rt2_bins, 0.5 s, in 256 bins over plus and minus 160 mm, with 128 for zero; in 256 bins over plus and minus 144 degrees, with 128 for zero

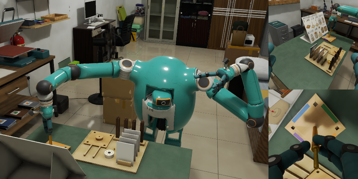R 558 -457 143, 1 1 -100, -71 -71 -1, 7, tips 0 -13 145, 12 7 145, -12 15 147. L 279 247 414, 59 -75 -29, -78 -62 2, 126, tips 0 75 145, 12 -74 147, -12 -74 147. Base. Camera 1491 263 873, -88 -27 -40, -31 95 4

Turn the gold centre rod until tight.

0 125 129 129 127 128 167 255 128 132 128 128 129 130 128 128 128 128 128 128 128 128 128 0 128 128 128 128 128 128 128 128 128 128 128 128
